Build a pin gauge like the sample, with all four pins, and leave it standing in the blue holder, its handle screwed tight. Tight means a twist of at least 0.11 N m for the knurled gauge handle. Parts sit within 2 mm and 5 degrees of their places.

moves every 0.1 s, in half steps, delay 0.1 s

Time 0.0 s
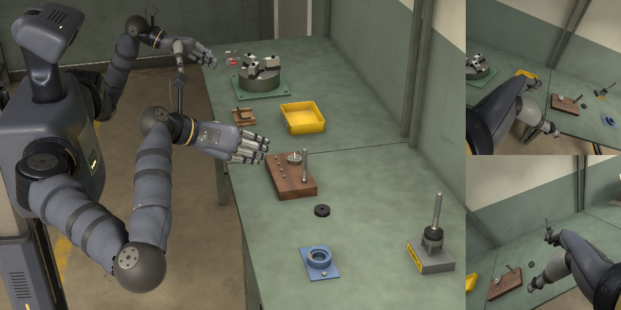C531 R498669549541560569587496452096t515488623i521606624m504606625r487607622l472604602e451678457 L467676672546558433418499443096t515512623i521394624m504394625r487393622l472396602e383718695

hold
R500496500 L500496500
R500488500e500488500 L500488500e500488500
R500476500e500476500 L500476500e499476498
R500464500e499464498 L500464500e499464498
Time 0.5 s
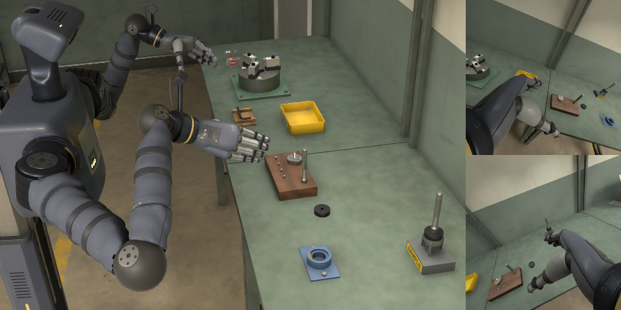C531 R498668549540560569588497452096t515488623i521606624m504606625r487607622l472604602e451677457 L467675672546558433418499443096t515512623i521394624m504394625r487393622l472396602e383717695

R499456498e500456500 L499456498e501456502
R499446498e504452502 L500446500e504450507
R500448500e504452502 L498448501e504450507
R501458502e501458502 L500458500e501458502
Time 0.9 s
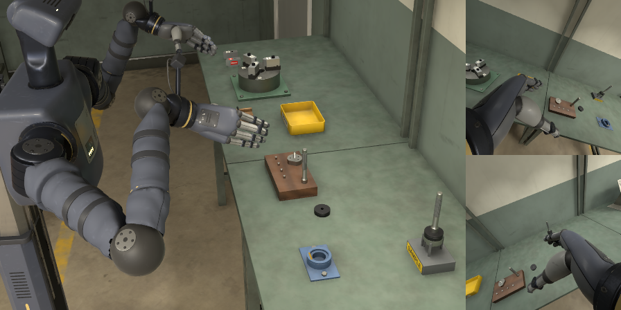C531 R498657549541560569587496452096t515488623i521606624m504606625r487607622l472604602e451668457 L467664672546558433418499443096t515512623i521394624m504394625r487393622l472396602e384707696

R500462500e500462500 L500462500e499462498
R497460499e500460500 L500460500e499460498
R497458499e500458500 L500458500e500458500
R500460500e500460500 L499460498e499460498
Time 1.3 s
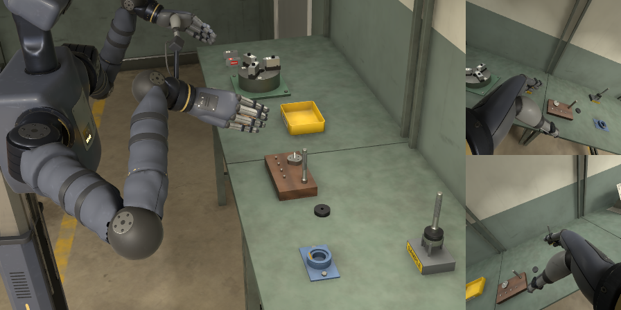C531 R498648549540560569588496452096t515488623i521606624m504606625r487607622l472604602e451659457 L467655672546558433418499443096t515512623i521394624m504394625r487393622l472396602e384698696

R500460500e500458500 L500460500e499460498
R500460500e500458500 L500460500e499460498
R500458500e500458500 L500458500e500460500
R500458500e500458500 L499456498e500458500
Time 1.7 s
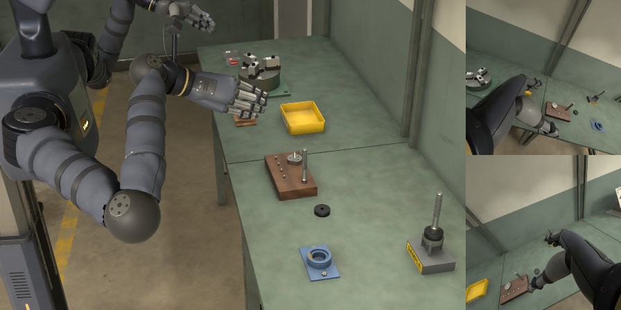C531 R498639549541560569587496452096t515488623i521606624m504606625r487607622l472604602e451650457 L467646672546558433418499443096t515512623i521394624m504394625r487393622l472396602e384689696

R500458500e500458500 L500456500e500458500
R500458500e500458500 L500458500e500458500
R500458500e500458500 L500458500e500460500
R500460500e499460498 L500460500e499460498
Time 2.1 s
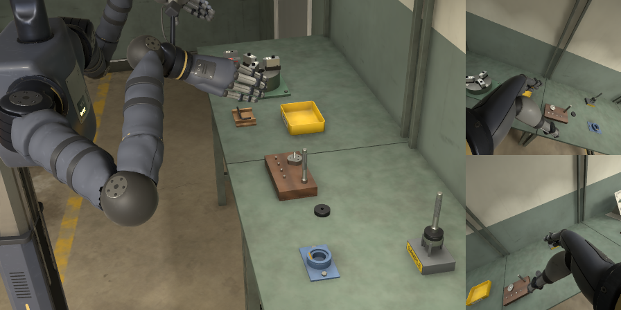C531 R498630549541560569588496452096t515488623i521606624m504606625r487607622l472604602e451641457 L467637672546558433418499443096t515512623i521394624m504394625r487393622l472396602e384680696

R500468500e496464498 L500468500e496466493
R499480498e496474498 L500480500e495478491
R499490498
hold
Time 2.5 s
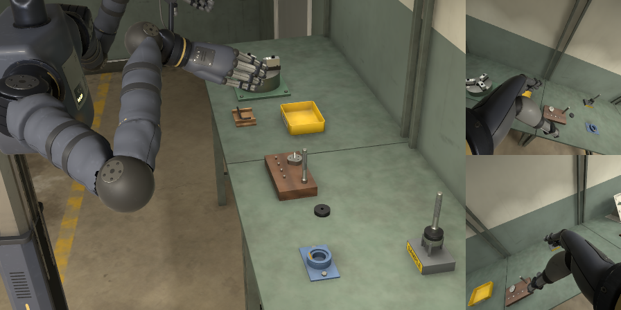C531 R498624549540560569588496452096t515488623i521606624m504606625r487607622l472604602e451634457 L467631672546558433418499443096t515512623i521394624m504394625r487393622l472396602e383673695

hold
L500498500
hold
B501500499
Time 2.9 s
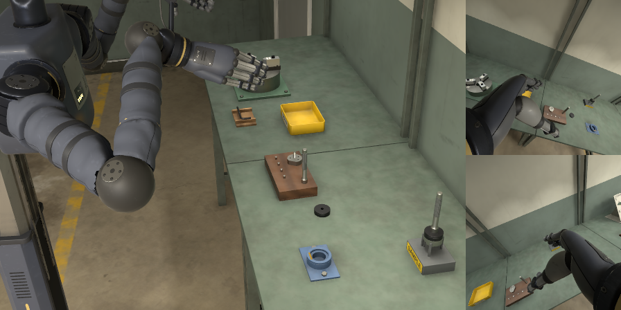C531 R498624549540560569588497452096t515488623i521606624m504606625r487607622l472604602e451633457 L467631672546558433418499443096t515512623i521394624m504394625r487393622l472396602e383673695

B509500492
B523500478
B538499463
R518508496 B549498452
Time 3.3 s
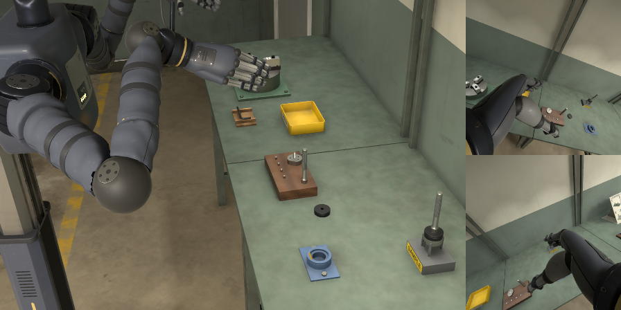C531 R501623545544560567585496448096t515488623i521606624m504606625r487607622l472604602e452633455 L475630669544558431416499446096t515512623i521394624m504394625r487393622l472396602e391673694

L519504493 B554497447
L510500494 B554497448
B548498455
B537499467
